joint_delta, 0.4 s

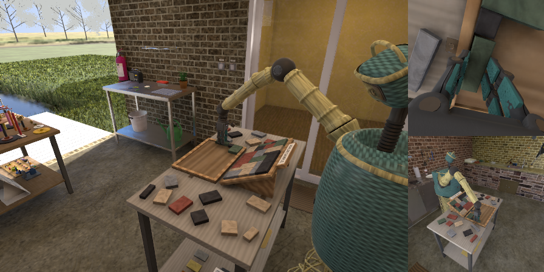R joints 131 14 -7 81 -5 -49 -13, 850 -439 50, 0 0 -100, -2 100 0, 31. Torso joints 566. Base. Camera 192 806 756, 49 -76 -43, -84 -54 -1

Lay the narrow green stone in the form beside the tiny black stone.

R498504499505499507498510 B500500500
